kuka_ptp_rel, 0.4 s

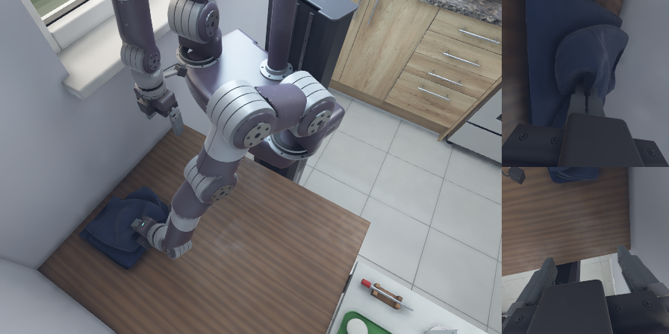R joints -21 2 28 140 -2 11 7, 244 -120 311, 0 -1 -100, 26 -96 1, 94. L joints -7 68 73 18 100 48 -65, 468 -28 61, 27 -77 -57, 18 -54 82, 7. Torso joints 873. Base. Camera 416 420 957, -35 -37 -86, -76 65 3

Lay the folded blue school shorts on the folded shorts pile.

L: PTP_REL {A1 1.81, A2 -1.19, A3 0.85, A4 1.07, A5 -2.12, A6 0.25, A7 -0.33}
L: GRIP(4.2)
